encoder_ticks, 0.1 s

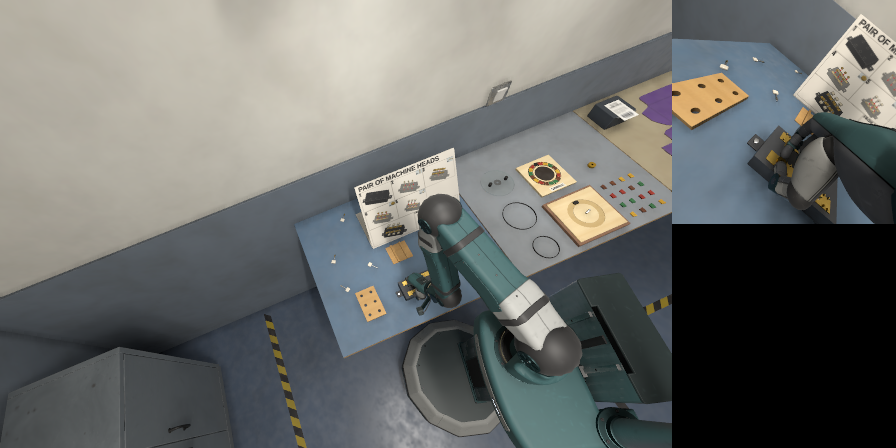R joints 62 66 138 -59 12, 231 -275 34, 10 8 -99, 32 -95 -5, 2, tips 18 34 107, 18 57 109, 6 45 63. Torso joints 878. Base. Camera 409 46 1205, 6 -50 -87, -98 12 -13
2753,2804,3615,1376,2186,2,18,34,107,18,57,109,6,45,63,878,0,0,2048

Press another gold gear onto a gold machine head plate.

2753,2805,3615,1376,2186,4,18,31,108,18,59,109,6,45,63,878,0,0,2048
